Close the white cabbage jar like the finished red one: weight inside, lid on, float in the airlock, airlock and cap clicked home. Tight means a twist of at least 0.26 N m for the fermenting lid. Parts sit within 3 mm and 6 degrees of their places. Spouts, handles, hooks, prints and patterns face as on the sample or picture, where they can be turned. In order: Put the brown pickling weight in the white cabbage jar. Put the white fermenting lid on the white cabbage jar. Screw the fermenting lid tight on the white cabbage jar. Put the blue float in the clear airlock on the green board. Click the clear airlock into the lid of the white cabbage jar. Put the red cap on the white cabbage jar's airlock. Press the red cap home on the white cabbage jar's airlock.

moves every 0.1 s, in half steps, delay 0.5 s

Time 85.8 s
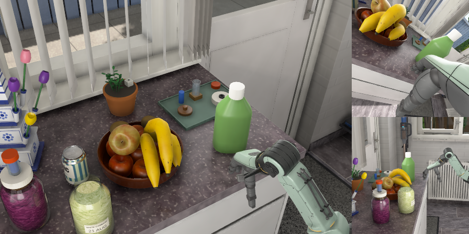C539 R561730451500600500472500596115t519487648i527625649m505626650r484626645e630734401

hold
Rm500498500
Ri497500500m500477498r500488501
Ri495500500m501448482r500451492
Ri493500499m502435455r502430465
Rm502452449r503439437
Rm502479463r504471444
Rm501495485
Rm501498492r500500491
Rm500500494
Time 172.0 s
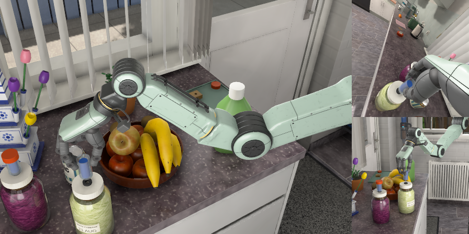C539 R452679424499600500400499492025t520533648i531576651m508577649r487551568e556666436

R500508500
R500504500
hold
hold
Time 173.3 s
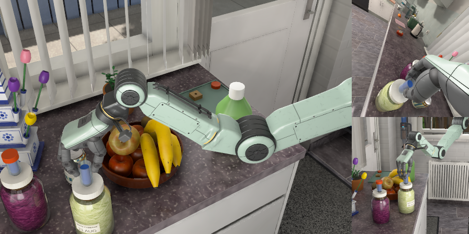C539 R452685424498600500400498493025t519533648i531576650m508577649r487551568e557670436

R498514499
R498502499
R500492500
R500492500
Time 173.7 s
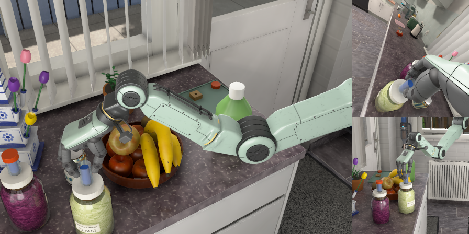C539 R452685424497600500400497493024t519532649i532575650m508576649r487551568e558670437

R502492501
R502492501
hold
Rt502524493i497488496m499490496
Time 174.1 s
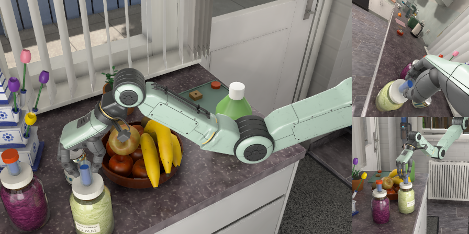C539 R452685424499600500400499493025t519532649i532575650m508576649r487551568e557670436

Rt501508498i499496499m500497499
Rt500499500i500501500m500501500
hold
Ri500501500m500501500
Rt500501500i500501500m500501500
Rt500498500i500503500m500503500
Rt500495499i500508499m500507499r500499503
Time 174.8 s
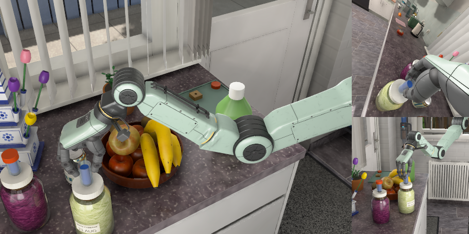C539 R452684424499600500400499493026t519531649i532575650m508576650r487551568e557669436

Rt500492499i499511500m500510500r500498507
Rt500495500r500497508
Rt500498500r500498508
Rt500501500
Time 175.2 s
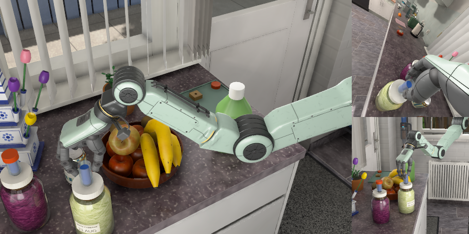C539 R452683424499600500400499493030t519529649i532578650m508579650r487551568e557669436

Rr500500503
Rr500500502
hold
hold
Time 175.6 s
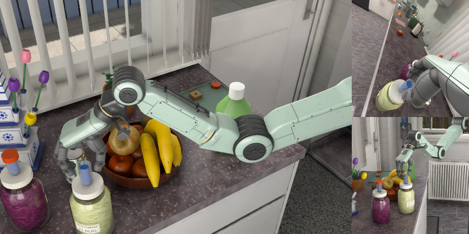C539 R452684424499600500400499493047t519522649i531588650m508588650r487549575e557669436

R500492500
R500482500
R500468500
R498458499
R479468494
R460488488
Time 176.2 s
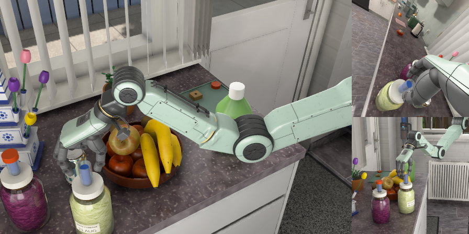C539 R452684424499600500400499493046t519524648i531589650m508589650r487548580e557669436

R464506489
R477516494
R490516497
R500512500
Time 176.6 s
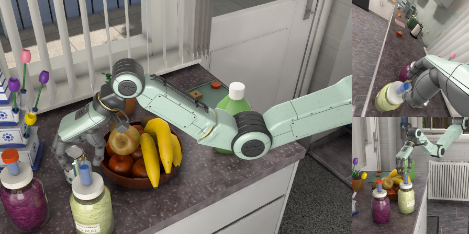C539 R452677424499600500400499493046t519524648i531589650m508589650r487548580e555665436

R504508501
R502504501
R499504502
R497504503
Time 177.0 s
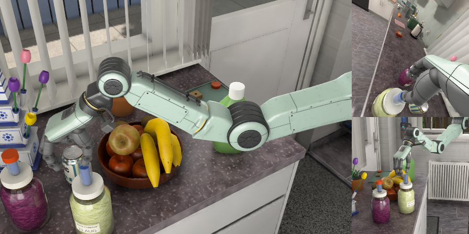C539 R445678422500600500400500493046t519524648i531589650m508589650r487548580e552657435

R498504506
hold
R499502504
Rt500500501
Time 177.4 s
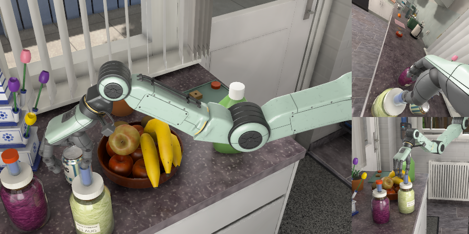C539 R445679422499600500400499493046t519524648i531589650m508589650r487548580e552658435

R500496500
R500488500
R500482500
R502480501t500500499
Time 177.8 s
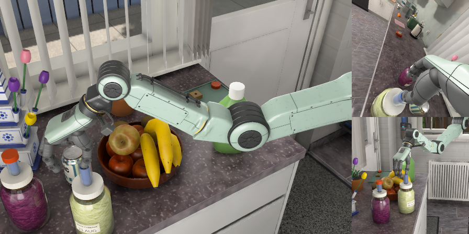C539 R444679423500600500400500493046t520524648i531589650m508589650r487548580e552658436

R502484501
hold
R500498500
hold
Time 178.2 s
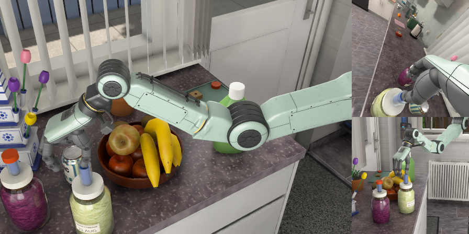C539 R444678423500600500400500493046t520523649i531589650m508589650r487548580e552657436

R500498500
hold
hold
hold
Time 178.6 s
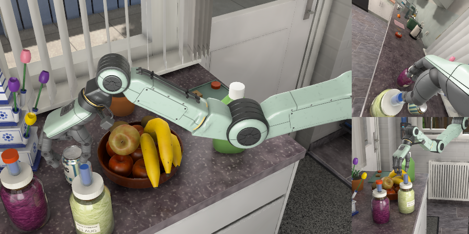C539 R444675423499600500400499493046t520524648i531589650m508589650r487548580e551656436

R505492505
R511486515500502500500
R524490535500506500500
R539498556500508500500
R553508576500510500500
R560516586501512498500
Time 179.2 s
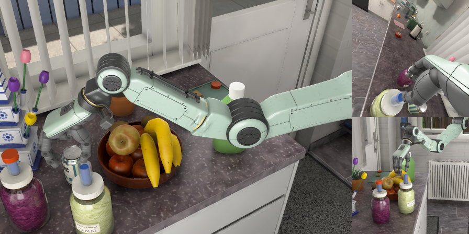C539 R444675423499600500400499493046t520524648i531589650m508589650r487548580e551656436

R561522590499514498500
R562522588499514498500
R562522588501514498500
R562520588501514498500
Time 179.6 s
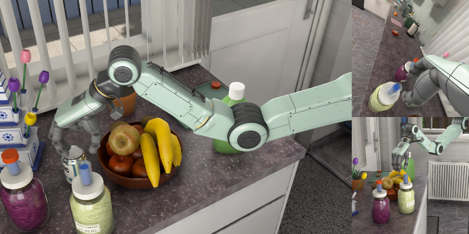C539 R451673432499600500400499497046t520523648i531589650m508589650r487548580e553661439

R562518588501516498500
R561518590501516498500
R563520591501516498500
R563520591501516498500
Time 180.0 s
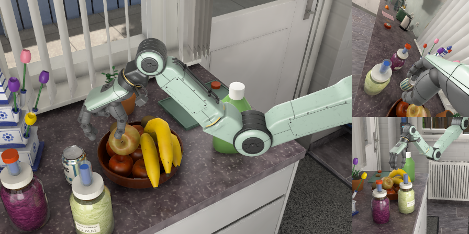C539 R464677451499600499400499508046t520523648i531589650m508589650r487548580e560675448

R562520588501514496500
R562522586501514496500
R564524587501516498500
R564522587500516500500
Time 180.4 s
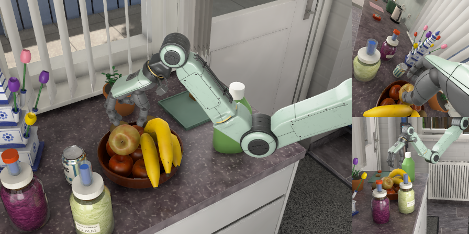C539 R478682471498600499402498519046t520523648i531589650m508589650r487548580e568684457

R567522584501516498500
R570524580501516498500
R571524578502516499500
R571524576502516499500
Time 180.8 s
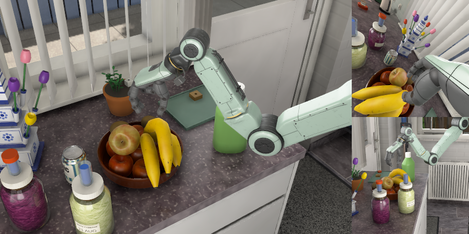C539 R492686490499600500405499531046t520523648i531589650m508589650r487548580e576692466

R574524575501516498500
R574524575500514500500
R573526577500514500500
R569526578501516498500
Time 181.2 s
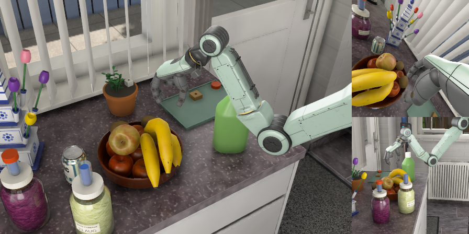C539 R507692509499600500409499542046t520523648i531589650m508589650r487548580e586698473

R561530582501514498500
R554532586501512498500
R544536592500512500500
R535536596502510501500
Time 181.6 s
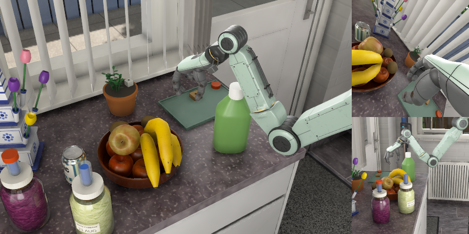C539 R523697526499600500415499552046t520523648i531589650m508589650r487548580e597703479

R531536597502510501500
R526536598502510501500
R522536599502510501500
R520536598502508501500
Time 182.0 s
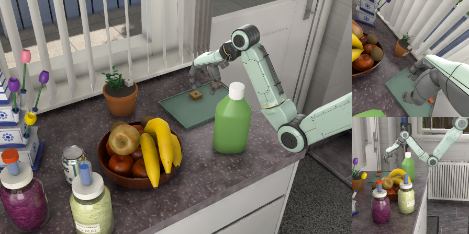C539 R536704544500600500421500561046t520523648i531589650m508589650r487548580e606706485

R522536599502508501500
R524536599502510501500
R526538598502508501500
R525540593504508501500
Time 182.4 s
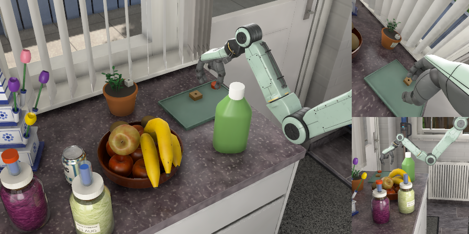C539 R543712566499600499425500567046t520523648i531589650m508589650r487548580e611704492

R523540580504508501500
R519536563502506501500
R511528538
R504520517504502499500
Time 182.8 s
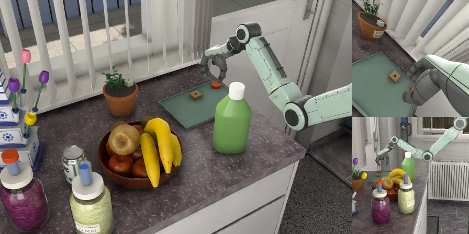C539 R548720588500600499430501571046t520523648i531589650m508589650r487548580e613699501

R498512506
R498504499502500501500
R498502499
hold
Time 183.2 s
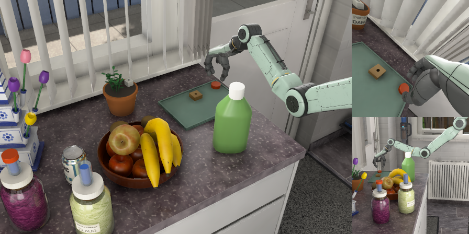C539 R554729604500600499433501575046t520523648i531589650m508589650r487548580e614692510

hold
hold
hold
R500506500
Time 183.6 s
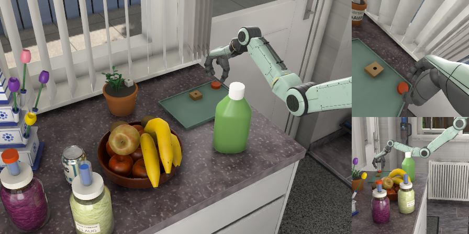C539 R554731606500600500434499575046t520523648i531589650m508589650r487548580e615692510

R500516500
R499528502
R499534502
R502530501
R502520499
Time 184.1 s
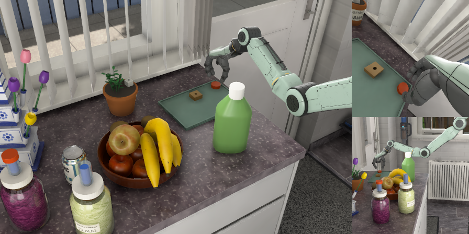C539 R554732606500600501434499575046t520523648i531589650m508589650r487548580e615692510

R506510493
R509504488
R512500487
R511498488
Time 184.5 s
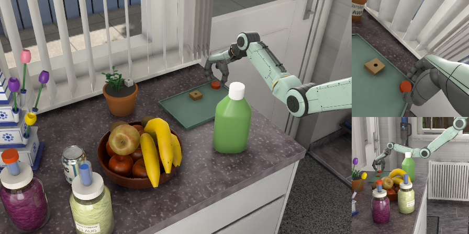C539 R554738606500600500434500575046t520523648i531589650m508589650r487548580e615692510

R506500491
hold
R498504501
R497508505
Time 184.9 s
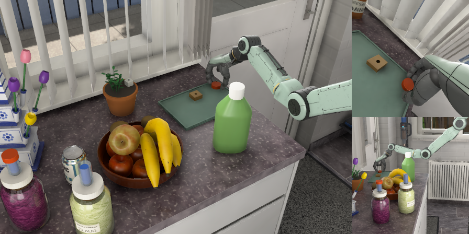C539 R555740604500600501434499575046t520523648i531589650m508589650r487548580e616694508

R497506505
R497502503
hold
hold
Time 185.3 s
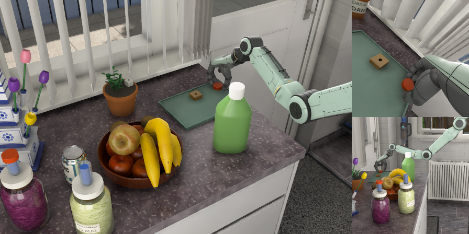C539 R556740603499600501434499575046t520523648i531589650m508589650r487548580e617696507

hold
Rt500503500i500496500m500497500
Rt500504500i500494500m500495500
Ri500494500m500495500
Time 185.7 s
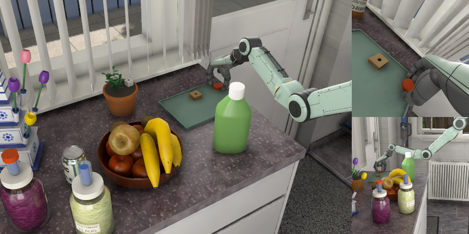C539 R556741604500600500434499575046t520523648i531589650m508589650r487548580e617695507

Rt500504500i500494500m500495500
Ri500494500m500495500
Rt500499500i500499500m500495500
Rt500501500i499498499m500499500
Rt500506499i499497499m500499499r500500498
Rt501511498i499495499m500499499r500500496
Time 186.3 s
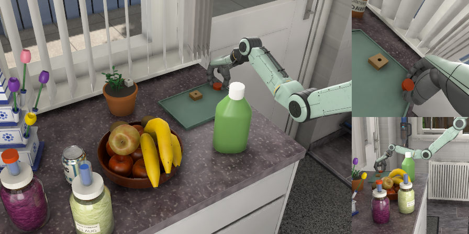C539 R556741604500600500434499575038t520527648i531584650m508584650r487548580e617695507

Rt501508499i500497499
Rt501508499i500495499m500497499r500500496
R500498500r500500497
R501490498i499495499r500500497
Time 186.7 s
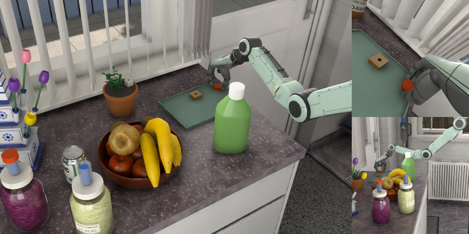C539 R556741604500600501434499575036t520526649i531581650m508581650r487548580e617695507

R499480496r500501497
R494470484r500501497
R488456466500498500500t501508498r500501497
R482446444500494500500t501509498i499495499m500496499r500501497
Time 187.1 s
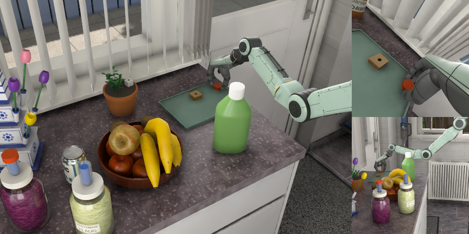C539 R556741604500600500434499575034t520528648i531581650m508582650r487548576e617695507

R476446424498492499500t501510498i499494499
R473448412498492499500r500501498
R472452408498492499500r500502498
R473454404498492499500
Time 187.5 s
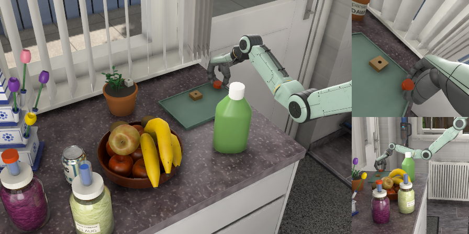C539 R555737602499600501434499575034t520528649i531580650m508581650r487549572e616696507

R475454405498492499500
R475454405498490499500
R475454405498490499500
R473456404496492499500
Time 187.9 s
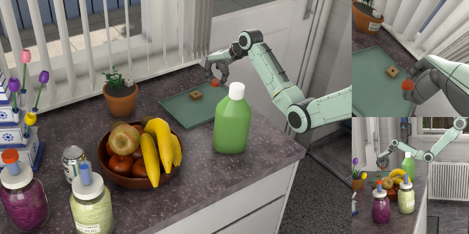C539 R550725587499600501430499572034t520528648i531580650m508581650r487550569e615701499

R469456405497490497500
R462456408499490498500
R453458409498490499500
R446460414498488499500
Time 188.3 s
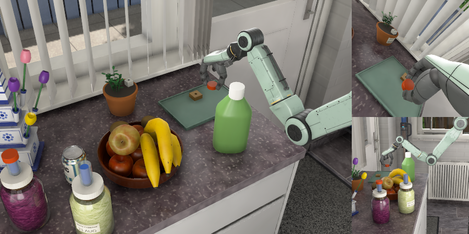C539 R545715566499600501426498567034t520528648i531580650m508581650r487552567e613706491

R436464419498486499500
R429466424498486499500
R425470429498486499500
R423472429498486499500
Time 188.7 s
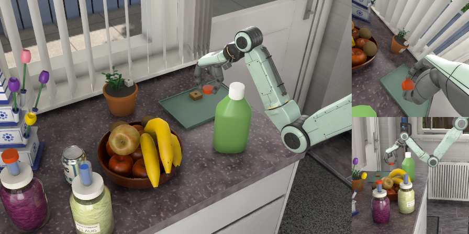C539 R538705545500600501421499562034t520528648i531580650m508581650r487552567e608707484

R424474427499486502500
R426474425499484502500
R431474424499484502500
R434476421500484500500
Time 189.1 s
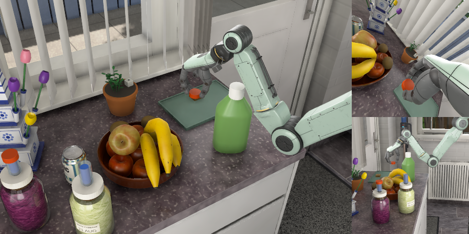C539 R524697527500600501416499554034t520528648i531580650m508581650r487552567e598704480

R437478417500482500500
R440476414499482502500
R443478411499482502500
R445480409499482502500
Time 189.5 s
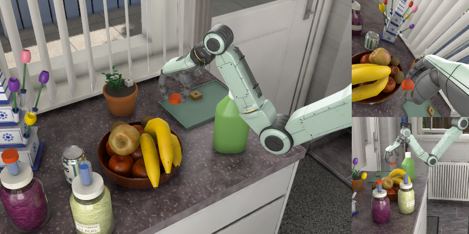C539 R507691511500600500410500544034t520528648i531580650m508581650r487552567e587698475

R445480409498482501500
R445480409498484501500
R447480410499484502500
R447482410499484502500
